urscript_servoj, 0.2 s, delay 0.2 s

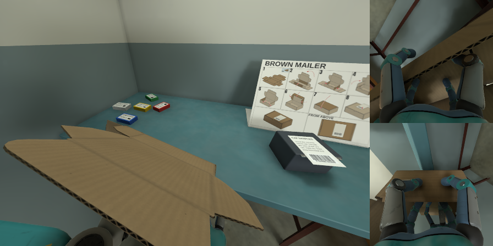R joints 33 7 -107 88 -48 -83 -11, 300 52 783, 90 36 -26, -44 77 -46, 53, tips 0 -32 122, 34 0 122, 0 34 122, -34 0 121. L joints 3 34 -72 103 -61 -67 13, 329 189 755, 93 2 -36, -2 100 -2, 80, tips 0 46 123, 47 0 123, 0 -47 123, -45 0 123. Torso joints 505. Base. Head 21 35. Camera 151 31 1118, 77 29 -56, 35 -94 0
servoj([0.5764, 0.1205, -1.8600, 1.5322, -0.8358, -1.4505, -0.1883]) # right
rq_move(148) # right
set_thumb([0.000, -0.032, 0.122]) # right
set_index([0.034, 0.000, 0.122]) # right
set_middle([0.000, 0.034, 0.122]) # right
set_ring([-0.034, 0.000, 0.121]) # right
servoj([0.0455, 0.5914, -1.2495, 1.7989, -1.0722, -1.1756, 0.2262]) # left
rq_move(93) # left
set_thumb([0.000, 0.046, 0.123]) # left
set_index([0.047, 0.000, 0.123]) # left
set_middle([0.000, -0.047, 0.123]) # left
set_ring([-0.045, 0.000, 0.123]) # left
set_torso([0.505])
set_base([0.000, 0.000, 0.0000])
set_head([0.3609, 0.6026])

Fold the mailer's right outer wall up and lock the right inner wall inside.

servoj([0.5910, 0.1372, -1.8517, 1.5348, -0.8362, -1.4376, -0.1795]) # right
rq_move(126) # right
set_thumb([0.000, -0.039, 0.123]) # right
set_index([0.039, 0.000, 0.123]) # right
set_middle([0.000, 0.039, 0.123]) # right
set_ring([-0.039, 0.000, 0.123]) # right
servoj([0.0729, 0.5905, -1.2266, 1.7999, -1.0071, -1.1574, 0.1914]) # left
rq_move(94) # left
set_ring([-0.065, 0.000, 0.123]) # left
set_base([0.000, 0.000, 0.0003])
set_head([0.3603, 0.6039])
